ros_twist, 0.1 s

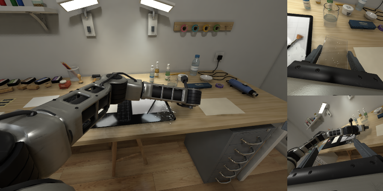R 396 -75 227, 24 97 -7, 88 -25 -40, 110. L 677 218 41, 74 39 -55, 47 -88 0, 76. Camera 112 54 396, 68 51 -52, 60 -80 0

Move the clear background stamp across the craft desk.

right_twist: {linear: {x: 0.000, y: 0.000, z: 0.000}, angular: {x: 0.00, y: 0.00, z: 0.00}}
right_gripper: {position: 0.110}
left_twist: {linear: {x: 0.007, y: -0.005, z: 0.047}, angular: {x: 0.00, y: 0.00, z: 0.00}}
left_gripper: {position: 0.066}
